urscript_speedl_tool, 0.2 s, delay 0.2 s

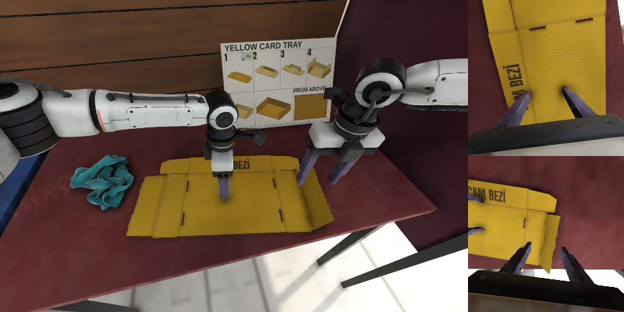R 212 405 279, -5 100 0, 100 5 5, 75. L -28 481 321, 0 100 1, 4 1 -100, 84. Base. Head 0 49. Camera 496, 0 75 66, 100 0 0

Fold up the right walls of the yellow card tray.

speedl(in_tool([-0.004, 0.155, 0.057, -0.09, 0.01, -0.01]), a=5) # right
rq_move(106) # right
speedl(in_tool([0.000, 0.000, 0.000, 0.00, 0.00, 0.00]), a=5) # left
rq_move(88) # left
set_base([0.000, 0.000, 0.00])
set_head([0.00, 0.00])
